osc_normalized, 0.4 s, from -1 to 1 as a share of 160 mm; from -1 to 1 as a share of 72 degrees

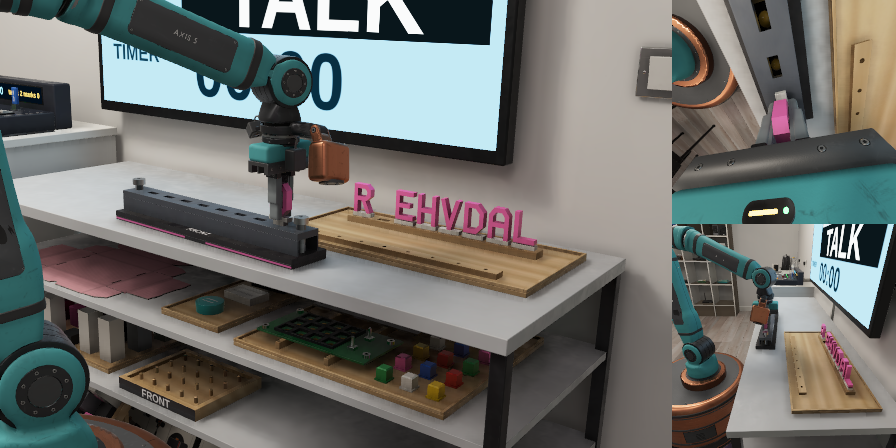R 483 66 84, 0 0 -100, 89 45 0, 14. Base. Camera 14 -1197 416, 40 88 -25, 91 -41 3

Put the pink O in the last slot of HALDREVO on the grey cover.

[0.001, 0.000, -0.039, 0.000, 0.000, 0.000, 1.00, 0.000, 0.000, 0.000]
